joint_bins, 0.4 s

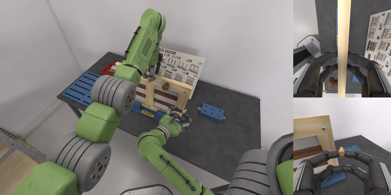R joints -40 -48 58 95 67 119 -51, 417 -230 971, 59 -75 -31, -79 -60 -5, 8, tips 19 -12 131, 18 12 131, -18 5 129, -18 -5 129. L joints -30 63 27 19 125 142 -60, 617 -113 1055, 0 -1 -100, 82 -57 0, 15, tips 18 16 146, 18 -15 146, -18 -14 146, -18 16 146. Torso joints 689. Base. Head -9 52. Camera 108 -13 1529, 61 -9 -78, -15 -99 0

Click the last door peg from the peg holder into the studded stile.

136 113 114 153 155 48 150 0 128 128 128 128 128 128 128 128 128 128 128 128 128 128 128 128 128 128 128 1 128 128 128 128 128 128 128 128 128 128 128 128 128 128 128 128 128 128
